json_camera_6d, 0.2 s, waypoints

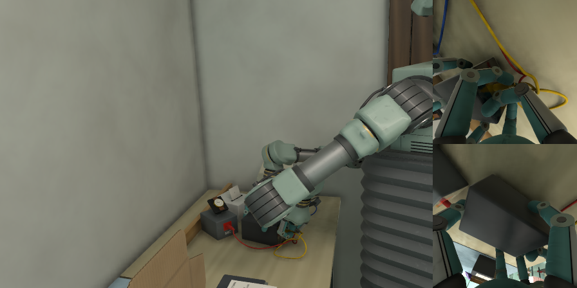R 166 266 1260, -14 99 8, 88 16 -45, 109, tips 0 -72 144, 51 22 147, -57 18 147. L 234 298 1225, -15 81 57, 86 38 -32, 21, tips 0 -26 95, 10 12 124, -9 11 124. Base. Camera 625, -8 -97 -24
{"right": {"position": [0.166, 0.266, 1.260], "rotation": [0.458, -0.012, 0.889, 0.878, 0.162, -0.450], "gripper": 0.109, "thumb": [0.000, -0.072, 0.144], "index": [0.051, 0.022, 0.147], "middle": [-0.057, 0.018, 0.147]}, "left": {"position": [0.234, 0.298, 1.225], "rotation": [0.481, -0.443, 0.757, 0.865, 0.383, -0.325], "gripper": 0.021, "thumb": [0.000, -0.026, 0.095], "index": [0.010, 0.012, 0.124], "middle": [-0.009, 0.011, 0.124]}, "base": [0.000, 0.000, 0.000]}

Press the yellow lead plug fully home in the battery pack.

{"right": {"position": [0.176, 0.271, 1.255], "rotation": [0.440, 0.004, 0.898, 0.887, 0.155, -0.435], "gripper": 0.093, "thumb": [0.000, -0.028, 0.143], "index": [0.008, 0.004, 0.135], "middle": [-0.007, 0.005, 0.135]}, "left": {"position": [0.219, 0.298, 1.233], "rotation": [0.482, -0.434, 0.761, 0.864, 0.379, -0.332], "gripper": 0.005, "thumb": [0.000, -0.027, 0.100], "index": [0.007, 0.006, 0.127], "middle": [-0.006, 0.005, 0.127]}, "base": [0.000, 0.000, 0.000]}
